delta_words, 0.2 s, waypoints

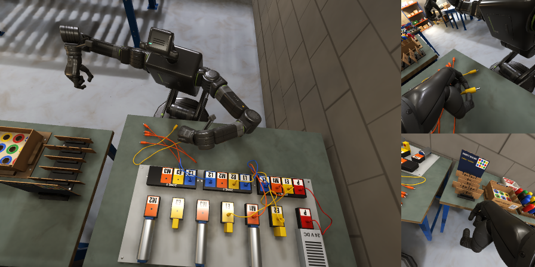R -496 757 655, 24 97 -9, -33 0 -94, 12, tips 18 27 106, 17 66 108, 7 43 74, -10 40 66, -21 39 59. L 9 858 449, 13 95 27, 90 1 -44, 1, tips 17 -34 107, 19 -56 109, 7 -45 63, -10 -42 56, -22 -42 51. Base. Camera 1742, 7 88 47, 100 -8 0

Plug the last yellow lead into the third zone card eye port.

R right 0 tipaway 0 open 1t500500500i500500500m500500500r500500500l500500499 L right 28 up 10 near 3 tipnear 7 ccw 6 tipleft 3 close 1t503476484i505523482m500500500r500501501l501500500
